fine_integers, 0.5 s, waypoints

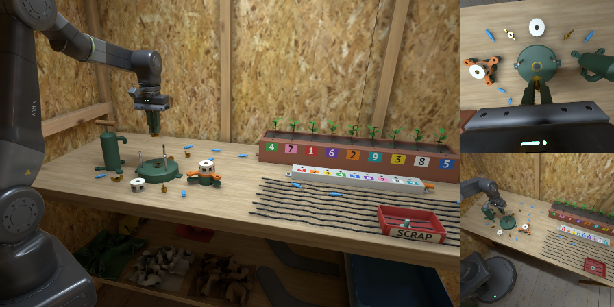R 540 130 1032, 0 0 -100, -45 89 0, 10. Base. Camera -8 -715 1341, 69 62 -38, 67 -74 0
53954,13001,103186,-7253,30559,-10,1038,0,0,0

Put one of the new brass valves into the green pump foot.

53820,12859,98574,-7253,30560,4,49,-6,1,-2
